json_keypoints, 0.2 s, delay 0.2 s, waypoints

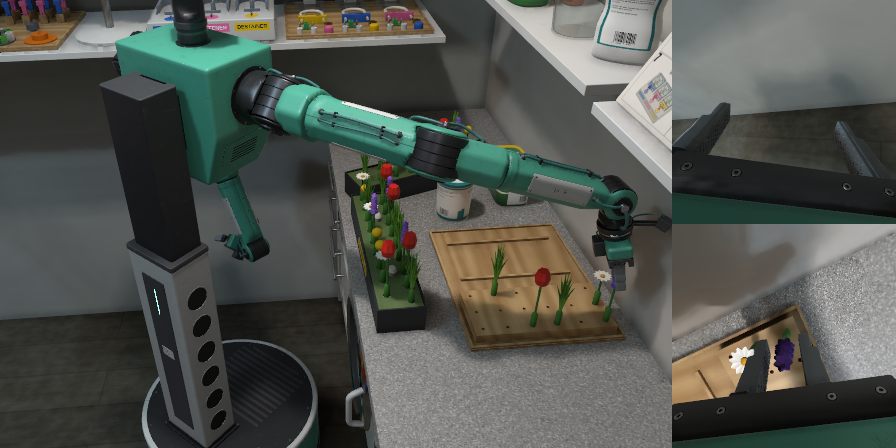R 316 -981 1058, 11 -23 -97, -88 -47 1, 31. L 330 286 587, 24 86 -44, 59 -49 -64, 110. Base. Camera -894 -1175 1939, 65 52 -56, 62 -79 -2
{"right": {"points": [302.4, -953.3, 1173.8, 338.6, -969.3, 1057.7, 293.7, -993.1, 1058.1]}, "left": {"points": [301.7, 182.1, 639.7, 368.3, 254.1, 544.7, 291.7, 317.8, 628.3]}, "base": [0.0, 0.0, 0.000]}

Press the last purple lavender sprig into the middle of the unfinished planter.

{"right": {"points": [302.0, -954.3, 1170.7, 338.2, -970.3, 1054.6, 293.3, -994.2, 1055.1]}, "left": {"points": [301.6, 183.2, 639.5, 368.5, 254.5, 544.3, 292.0, 318.8, 627.5]}, "base": [-0.2, -0.1, -0.001]}
